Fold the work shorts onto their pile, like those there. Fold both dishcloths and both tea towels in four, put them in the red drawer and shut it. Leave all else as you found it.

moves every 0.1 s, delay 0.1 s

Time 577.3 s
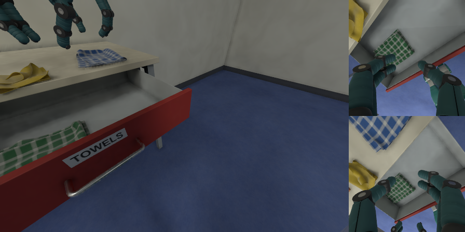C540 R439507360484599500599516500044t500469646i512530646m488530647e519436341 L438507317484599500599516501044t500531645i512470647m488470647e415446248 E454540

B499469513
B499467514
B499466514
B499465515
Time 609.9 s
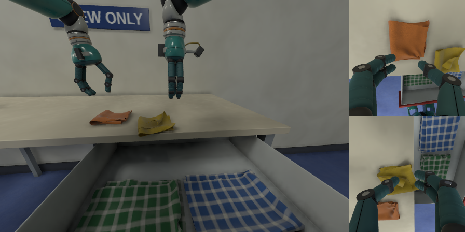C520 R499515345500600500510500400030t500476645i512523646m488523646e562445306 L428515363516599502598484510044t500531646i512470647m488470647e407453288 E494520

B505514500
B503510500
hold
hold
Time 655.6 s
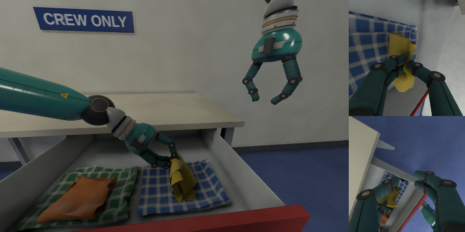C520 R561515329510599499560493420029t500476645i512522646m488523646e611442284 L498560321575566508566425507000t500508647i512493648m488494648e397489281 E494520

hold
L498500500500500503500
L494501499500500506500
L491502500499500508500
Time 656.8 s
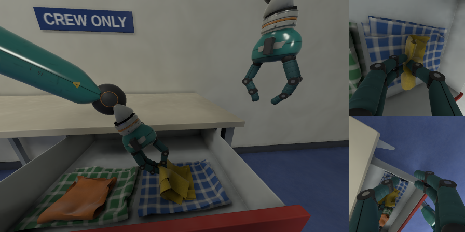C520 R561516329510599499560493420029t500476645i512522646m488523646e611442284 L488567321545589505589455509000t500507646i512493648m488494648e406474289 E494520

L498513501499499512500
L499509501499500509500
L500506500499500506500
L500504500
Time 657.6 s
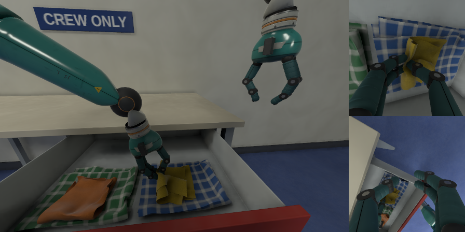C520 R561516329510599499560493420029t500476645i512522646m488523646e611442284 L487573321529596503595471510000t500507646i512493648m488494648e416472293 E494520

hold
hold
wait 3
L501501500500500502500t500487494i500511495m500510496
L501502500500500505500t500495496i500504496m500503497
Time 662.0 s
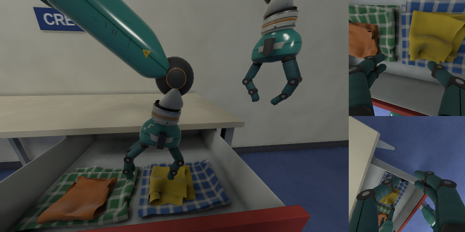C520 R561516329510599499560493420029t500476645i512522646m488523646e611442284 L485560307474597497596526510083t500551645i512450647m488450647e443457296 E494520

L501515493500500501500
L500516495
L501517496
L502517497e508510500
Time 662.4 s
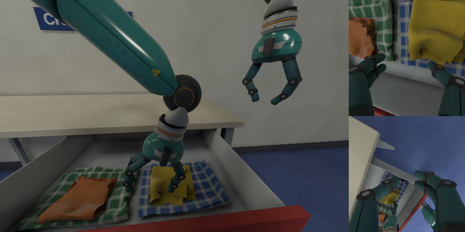C520 R561516329510599499560493420029t500476645i512522646m488523646e611442284 L485567304471596497595530510083t500551645i512450647m488450647e446461297 E494520

L501516498
L501512500
L501508501
hold
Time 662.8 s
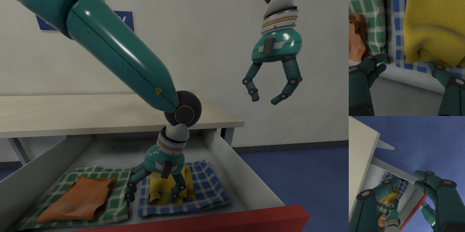C520 R561516329510599499560493420029t500476645i512522646m488523646e611442284 L486573303471596497595529510083t500551645i512450647m488450647e449466297 E494520

L500501500
hold
hold
L502500500
L503500500
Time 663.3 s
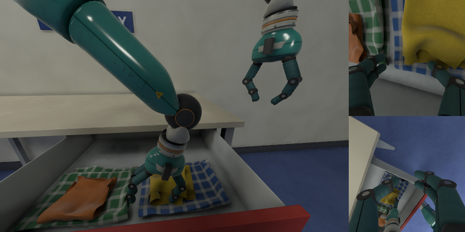C520 R561516329510599499560493420029t500476645i512522646m488523646e611442284 L486574303471596497595529510083t500551645i512450647m488450647e449467297 E494520

L505500501
L507500501
L507500501
L507500502
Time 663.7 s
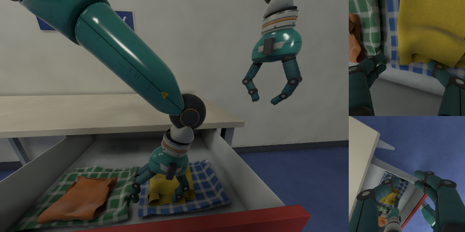C520 R561516329510599499560493420029t500476645i512522646m488523646e611442284 L488574304471596497595529510083t500551645i512450647m488450647e451467297 E494520

L507500502
L507500501
L505499501
L503499501
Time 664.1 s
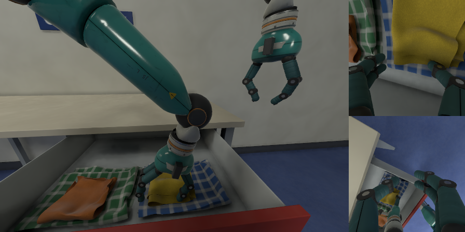C520 R561516329510599499560493420029t500476645i512522646m488523646e611442284 L491574304471596497595529510083t500551645i512450647m488450647e453468296 E494520

L501500501
hold
hold
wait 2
L500492500
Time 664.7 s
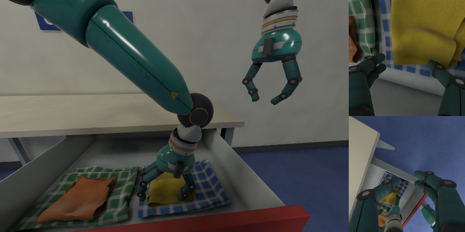C520 R561516329510599499560493420029t500476645i512522646m488523646e611442284 L492574305471596497595529510083t500551645i512450647m488450647e454468296 E494520

L500482500
L499473501500500499500
L497467501500500497500
L492464503501500495500
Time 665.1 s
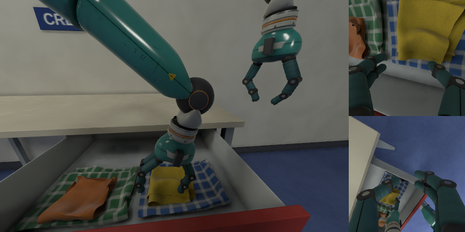C520 R561516329510599499560493420029t500476645i512522646m488523646e611442284 L491563305473596498596527510083t500551645i512450647m488450647e449460296 E494520

L487465505500500493500
L483467507500500493500
L481469508500500493500
L480471507500500495500e467478492
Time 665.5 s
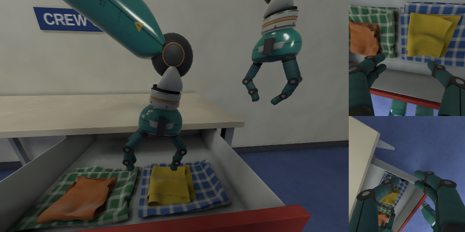C520 R561516329510599499560493420029t500476645i512522646m488523646e611442284 L484548308483599499598517510083t500551645i512450647m488450647e434448295 E494520

L479472507500500496500e471477490
L478474506500500496500e469482489
L476476505500500496500e467487488
L473476505500500496500e466487486
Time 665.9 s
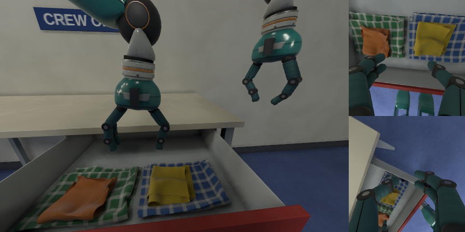C520 R561516329510599499560493420029t500476645i512522646m488523646e611442284 L474536310490600499599510510083t500551645i512450647m488450647e419440290 E494520

L471477505500500497500e467487483
L469478504500500497500
L467481503500500497500
L465481504500500496500
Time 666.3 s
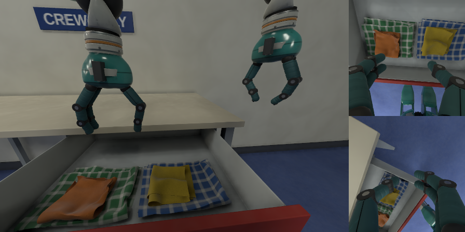C520 R561516329510599498560493420029t500476645i512522646m488523646e611442284 L463527312495600500599505510083t500551645i512450647m488450647e408436284 E494520

L465483504500500497500
L472488503500499498500
L482493502
L491497501500500499500
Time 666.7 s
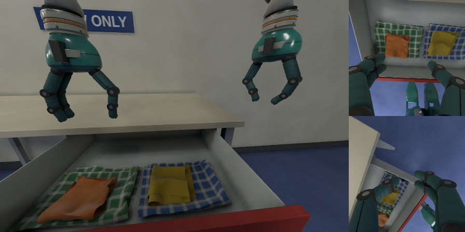C520 R561515329510599499560493420029t500476645i512522646m488523646e611442284 L450521314500600500599500510083t500551645i512450647m488450647e394434274 E494520

hold
hold
hold
L500500500 B497502500
B488507500
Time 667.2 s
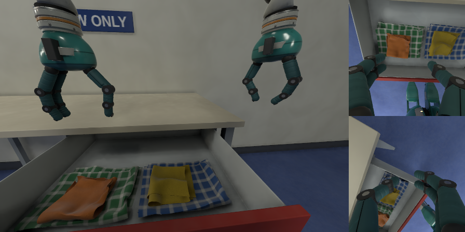C520 R561515329510599499560493420029t500476645i512522646m488523646e611442284 L448521314500600500599500510083t500551645i512450647m488450647e392435272 E494520

B475514500
B463520500
B455524500
B451526500
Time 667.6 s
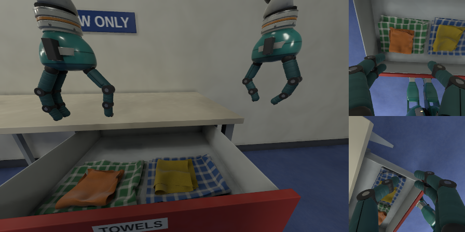C520 R561516329510599498560492420029t500476645i512522646m488523646e610442281 L448521314500600500599500510083t500551645i512450647m488450647e391434269 E494520

B450526500
B454524500
B460521500
B471516500
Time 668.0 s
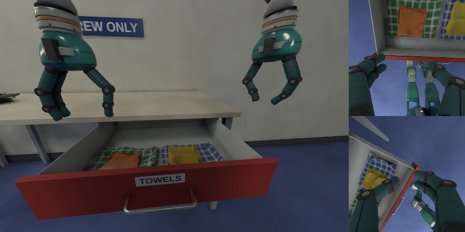C520 R561515329510599499560493420029t500476645i512522646m488523646e611442284 L448520314500600500599500510083t500551645i512450647m488450647e392435273 E494520

B483509500
hold
hold
hold
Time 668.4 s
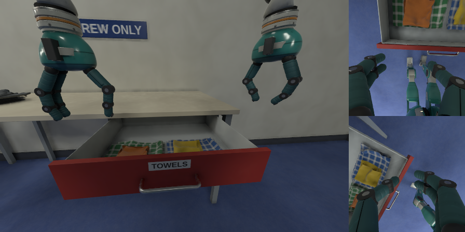C520 R561515329511599499560493420029t500476645i512522646m488523646e612442284 L448521314500600500599500510083t500551645i512450647m488450647e392435273 E494520

hold
hold
hold
hold
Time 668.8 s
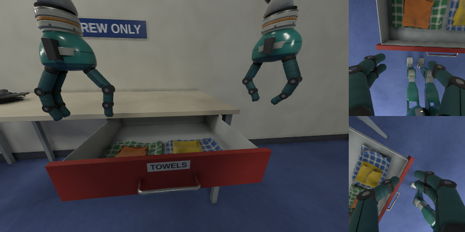C520 R561515329510599499560493420029t500476645i512522646m488523646e611442284 L448520314500600500599500510083t500551645i512450647m488450647e392435273 E494520

R494503496501502501500
R487505489503504502500
R481508484505506503500
R476511480505507504500
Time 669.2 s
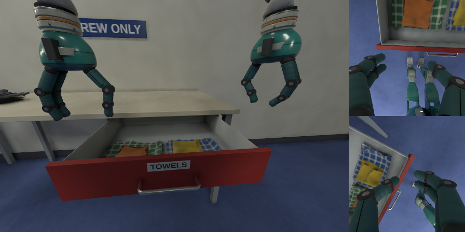C520 R558517327509600500558495418029t500476645i512522646m488523646e612442284 L448521314500600500599500510083t500551645i512450647m488450647e392435272 E494520

R473514479506508504500
R473515480506508505500
R474514481506508505500
R474515482506508505500e489502510
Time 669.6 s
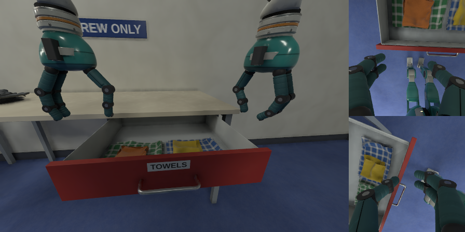C520 R545523317503599510546508412029t500476645i512522646m488523646e610444286 L448521314500600500599500510083t500551645i512450647m488450647e392435272 E494520

R473516483505508505500
R473517484505508504500
R473518485506508504500
R472518486507508504500
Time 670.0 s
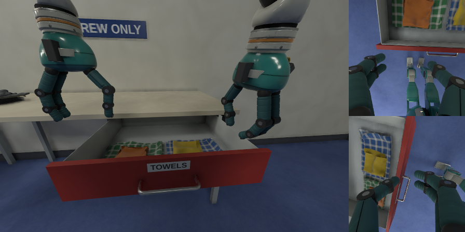C520 R533531310498598519535518408029t500476645i512522646m488523646e602447293 L448521314500600500599500510083t500551645i512450647m488450647e392435272 E494520

R472519486506507503500
R471520486506507503500e466518522
R472522487506508504500e464522520
R473522487506508504500e464525518
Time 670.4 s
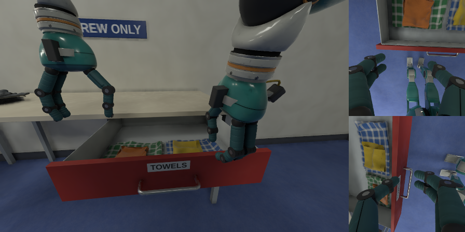C520 R520539304496596529523529407029t500476645i512522646m488523646e588456303 L448521314500600500599500510083t500551645i512450647m488450647e392435272 E494520

R475523488507507503500e463529516
R478524490507507503500e464532511
R481526493508505503500e467532507
R482528496510503502500e468532505
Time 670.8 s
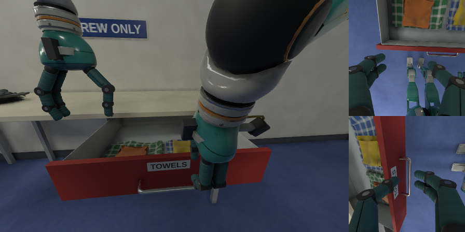C520 R511548300496592538513538409029t500476645i512522646m488523646e576465307 L448520314500600500599500510083t500551645i512450647m488450647e392434272 E494520

R483530501511502502500
R484530505512501502500
R488524506509500501500
R493516505506500501500
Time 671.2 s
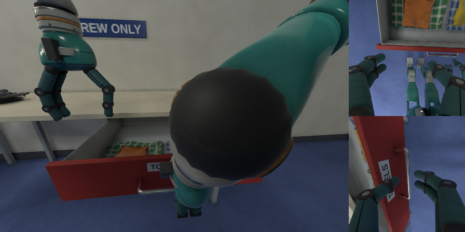C520 R502562301494584554508555417029t500476645i512522646m488523646e561483308 L448521314500600500599500510083t500551645i512450647m488450647e392435272 E494520

R497508503
R499503500501500500500
hold
hold
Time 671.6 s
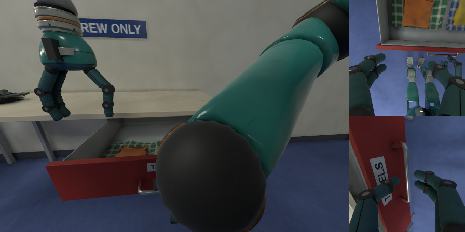C520 R501565302494581558508558419029t500476645i512522646m488523646e559485307 L448521314500600500599500510083t500551645i512450647m488450647e392435272 E494520

R500502502
R500505504
R500509505e499501500
R500511506
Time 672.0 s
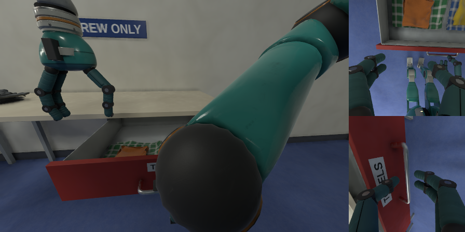C520 R501566303494581558508558419029t500476645i512522646m488523646e560486307 L448521314500600500599500510083t500551645i512450647m488450647e392435272 E494520

R499511507
R499511507
R499508506
R500505504
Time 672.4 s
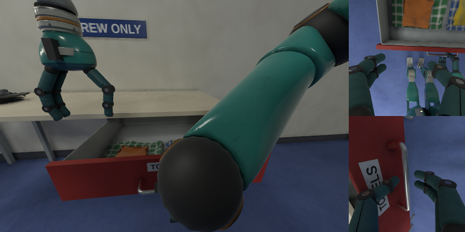C520 R501571306494581558508558419029t500476645i512522646m488523646e559487307 L448520314500600500599500510083t500551645i512450647m488450647e392435272 E494520

hold
R500501500
hold
R500500500
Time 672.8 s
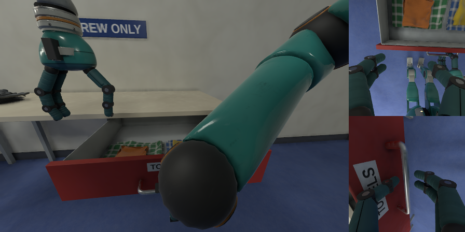C520 R501573307494581558508558419029t500476645i512522646m488523646e560488307 L448520314500600500599500510083t500551645i512450647m488450647e392435272 E494520

Rt500504500i500496500m500496500
Rt500505500m500495500
Rt500505500i500496500
Rt500505500i500496500m500495500
Rt500505500i500496500m500495500
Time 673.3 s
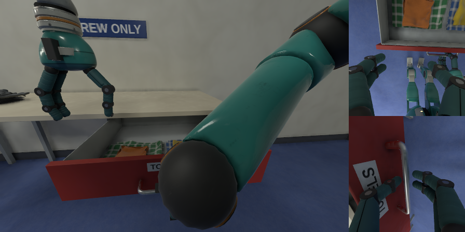C520 R501573307494581558508558419020t500481645i512518646m488518646e560488307 L448520314500600500599500510083t500551645i512450647m488450647e392435272 E494520

Rt500505500i500496500m500495500
Rt500505500i500496500m500495500
Rt500500499i500496500m500495500
Rt500499500i500496500m500495500
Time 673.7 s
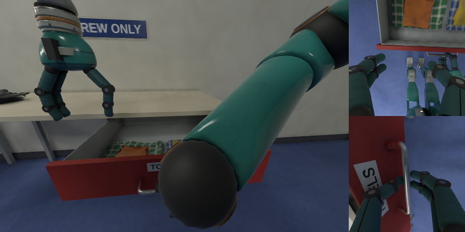C520 R501573307494581558508558419010t500486646i512513646m488512647e560488307 L448520314500600500599500510083t500551645i512450647m488450647e392435272 E494520

Ri500495500m500499500
Ri500495500
Ri500495500
Rt500508497i500495498m500493498
Rt500516493i500490495m500487495
Rt500521489i500485491m500483492
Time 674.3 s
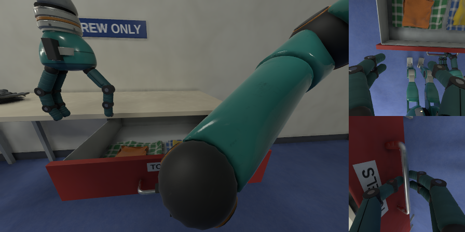C520 R501573307494581558508558419006t500486645i512509647m488510647e560488307 L448520314500600500599500510083t500551645i512450647m488450647e392435272 E494520

Rt500520490i500485492
Ri500484492m500484492
Ri500485493
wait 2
R500498500
R500498503
R499499506
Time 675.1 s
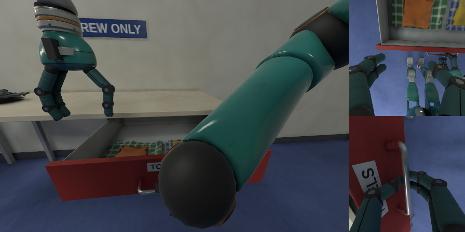C520 R501573307494582558508558419004t500488644i512508646m488509646e560488307 L448520314500600500599500510083t500551645i512450647m488450647e392434272 E494520

R499498510
R498497512t500512494i500484492m500483492
R498496516t500507497i500484492m500483492e501491502
R497495520t500507496i500485493e501489502
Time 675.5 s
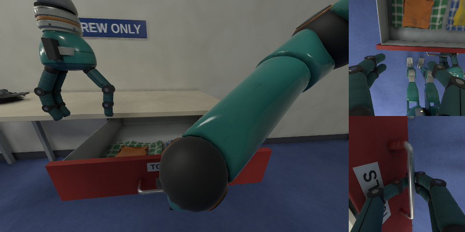C520 R500574311494582557508557419000t500500640i512506645m488506645e561487307 L448520314500600500599500510083t500551645i512450647m488450647e392434272 E494520

R497495523t500508496i500487494m500486494e503490502
R497495525i500487494m500486494e503490502
R496495527m500485493
R496495528i500486494
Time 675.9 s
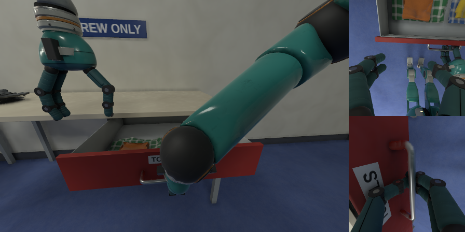C520 R500574319494582557508558419000t500500640i512506645m488506645e561485307 L448521314500600500599500510083t500551645i512450647m488450647e392435272 E494520

R496495530
R496495531
R496495532t500508496e498491502
R496495532e497491502
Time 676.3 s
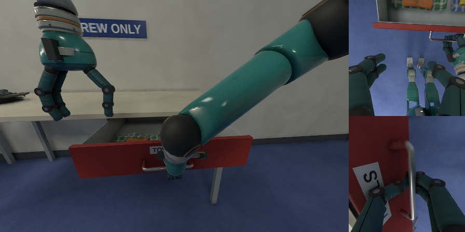C520 R498574333494582557508558419000t500500640i512505645m488506645e561482308 L448521314500600500599500510083t500551645i512450647m488450647e392435272 E494520

R495495533i500486493m500484493e497493501
R495495533i500485493e496495501
R495495532e495496501
R495494532t500508495e494496501
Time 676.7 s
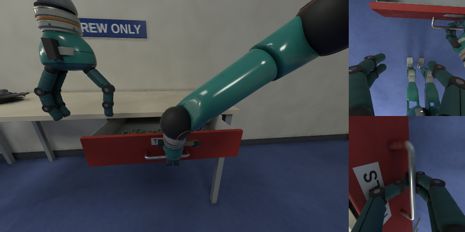C520 R497574347494582557508558419000t500501640i512505645m488505646e559481308 L448520314500600500599500510083t500551645i512450647m488450647e392435272 E494520

R495494532e493497500
R496494531i500485493m500484492e492498500
R496494529e492499500
R496494528e491500500
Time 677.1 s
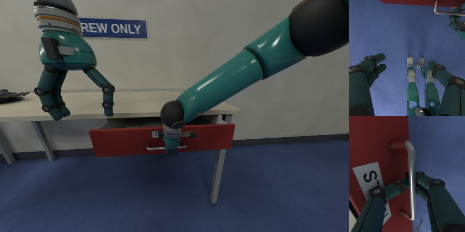C520 R495574360494582557508558419000t500501640i512505646m488505646e555482308 L448520314500600500599500510083t500551645i512450647m488450647e392435272 E494520

R496495526e490500499
R496495524
R496495522
R497495519
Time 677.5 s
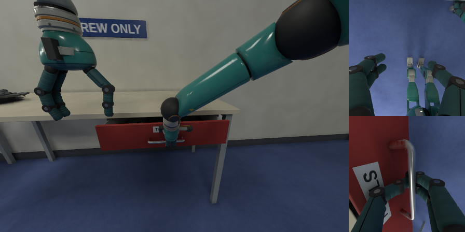C520 R494574369494582558508558419000t500501640i512505646m488505646e552483307 L448520314500600500599500510083t500551645i512450647m488450647e392434272 E494520

R497495517
R497495514
R498495511
R498495507
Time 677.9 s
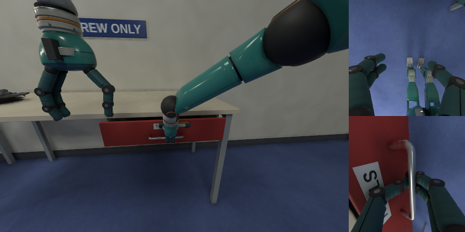C520 R494574377494581558508558419000t500501640i512505646m488505646e548486306 L448521314500600500599500510083t500551645i512450647m488450647e392435272 E494520

R498495504
hold
hold
hold
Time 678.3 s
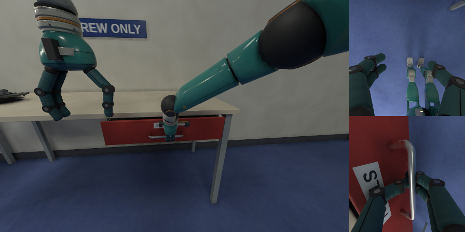C520 R493574379494581558508558419000t500501640i512505646m488505646e546487306 L448521314500600500599500510083t500551645i512450647m488450647e392434272 E494520

R499496502
R498498504
R498498506
R498499507
R498499509
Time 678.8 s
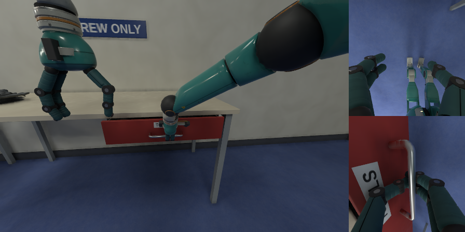C520 R493574381494581558508558419000t500501640i512505645m488505646e545488305 L448521314500600500599500510083t500551645i512450647m488450647e392435272 E494520

R499498509t500509495
R499498509m500485493
R499498509
R499499507
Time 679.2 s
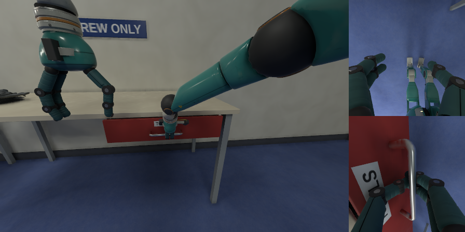C520 R493574385494581558508558419000t500501640i512504645m488504646e541490304 L448521314500600500599500510083t500551645i512450647m488450647e392435272 E494520

R499499506
R499498505m500485493
R500498504
Ri500486493
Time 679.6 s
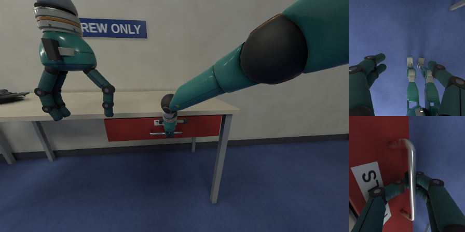C520 R492574388494581558508558419000t500501640i512504645m488504646e537493302 L448521314500600500599500510083t500551645i512450647m488450647e392435272 E494520

hold
hold
R499499502
R499499504
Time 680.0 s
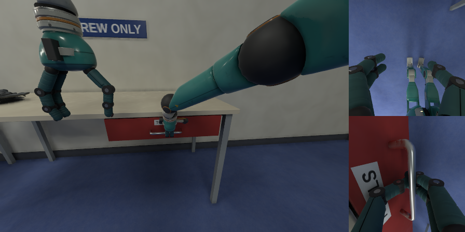C520 R492574389494581558508558419000t500501640i512504645m488504646e536493302 L448521314500600500599500510083t500551645i512450647m488450647e392435272 E494520

hold
R500499501
hold
hold
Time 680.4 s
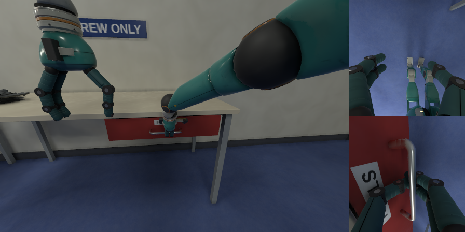C520 R492574390494581558509558419000t500501640i512503645m488503646e534495300 L448521314500600500599500510083t500551645i512450647m488450647e392435272 E494520

R500498502
R500499503
R500499503t500504498i500490496m500489495
Rt500498501i500495498m500494497
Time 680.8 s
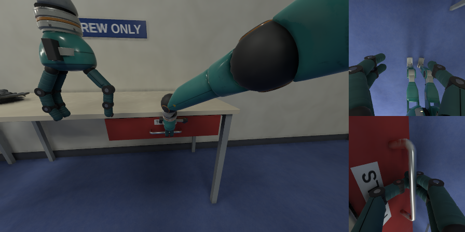C520 R492574391494581558508558419000t500501640i512503645m488503646e531496299 L448521314500600500599500510083t500551645i512450647m488450647e392435272 E494520

Rt500492504i500500501m500499500
Rt500501500i500494497m500493497
Rt500509496i500487494m500486494
Rt500512493i500485492m500483492
